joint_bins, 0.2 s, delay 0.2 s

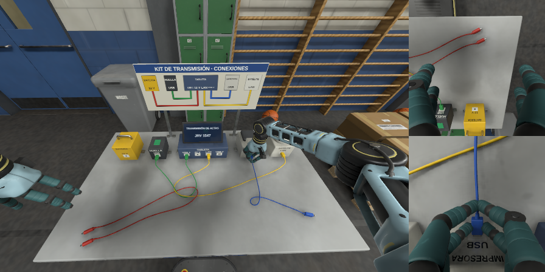R joints 79 35 -102 64 90 -71 -62, 565 -259 50, 0 -1 -100, -2 100 -1, 0, tips 19 -3 131, 19 6 132, -19 14 131, -19 -13 131. L joints 91 112 -80 131 97 -99 -71, 284 429 255, 0 0 -100, 0 100 0, 112, tips 19 66 131, 19 -66 131, -19 -66 131, -19 66 131. Torso joints 734. Base. Camera 131 0 638, 72 -1 -70, -1 -100 0

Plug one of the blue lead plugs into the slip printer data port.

127 127 128 127 128 127 127 0 128 128 128 128 128 128 128 128 128 128 128 128 128 127 128 127 128 128 128 255 128 128 128 128 128 128 128 128 128 128 128 128 128 128 128 128
